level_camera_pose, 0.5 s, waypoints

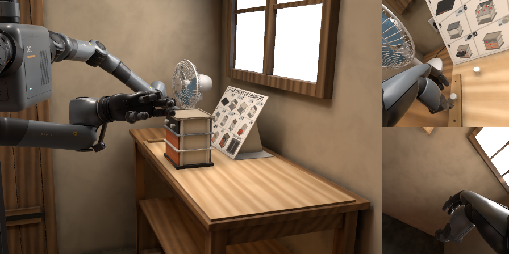R -75 164 917, 52 -12 -84, 83 -15 54, 50, tips 17 14 124, 27 80 125, 6 80 125, -13 40 67. L -75 436 2009, 0 100 0, -67 0 -75, 32, tips 17 -22 124, 26 -71 125, 6 -71 124, -13 -40 67. Base. Camera 1262, 0 21 98, 100 -1 0
R481541479552488416583485554050t500500500i500500500m500500500r500500500 L481609752500600500433500425032t500500500i500500500m500500500r500500500 B500500500

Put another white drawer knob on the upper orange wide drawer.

L482619753500600500433500425033t499501500
